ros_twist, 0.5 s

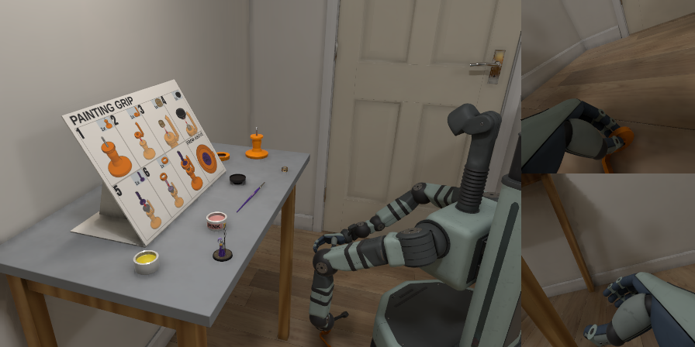R 526 141 307, -25 87 -42, 96 27 -1, 48, tips 13 9 105, 18 70 106, 3 70 105, -10 70 102. L 394 218 37, -6 -42 -91, -99 12 0, 3, tips 13 -30 105, 20 -46 105, 5 -46 106, -9 -33 53. Base. Camera -467 1133 1258, 76 -52 -40, -56 -83 0

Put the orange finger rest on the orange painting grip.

right_twist: {linear: {x: 0.000, y: 0.000, z: 0.000}, angular: {x: 0.00, y: 0.00, z: 0.00}}
right_gripper: {position: 0.048}
right_thumb: {thumb_x: 0.000, thumb_y: 0.000, thumb_z: 0.000}
right_index: {index_x: 0.000, index_y: 0.000, index_z: 0.000}
right_middle: {middle_x: 0.000, middle_y: 0.000, middle_z: 0.000}
right_ring: {ring_x: 0.000, ring_y: 0.000, ring_z: 0.000}
left_twist: {linear: {x: 0.000, y: 0.000, z: 0.080}, angular: {x: -0.04, y: 0.03, z: 0.05}}
left_gripper: {position: 0.000}
left_thumb: {thumb_x: 0.000, thumb_y: 0.000, thumb_z: 0.000}
left_index: {index_x: 0.000, index_y: 0.000, index_z: 0.000}
left_middle: {middle_x: 0.000, middle_y: 0.000, middle_z: 0.000}
left_ring: {ring_x: 0.000, ring_y: -0.002, ring_z: -0.005}
cmd_vel: {linear: {x: 0.000, y: 0.000}, angular: {z: 0.000}}
